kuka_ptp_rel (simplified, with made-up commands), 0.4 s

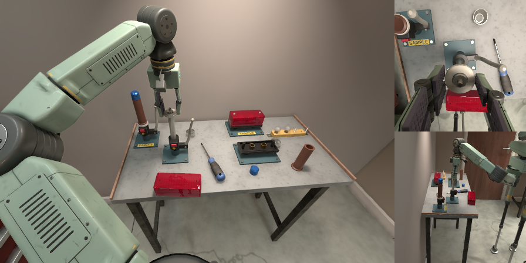R joints -44 109 67 94 71 107 139, 714 -58 1048, 8 -2 -100, -26 -96 0, 43. Torso joints 606. Base. Camera 238 -23 1345, 74 -20 -65, -27 -96 0

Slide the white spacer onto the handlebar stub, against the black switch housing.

PTP_REL {A1 -7.17, A2 -4.60, A3 -1.11, A4 14.22, A5 8.39, A6 -10.16, A7 -4.29}
GRIP(41.5)
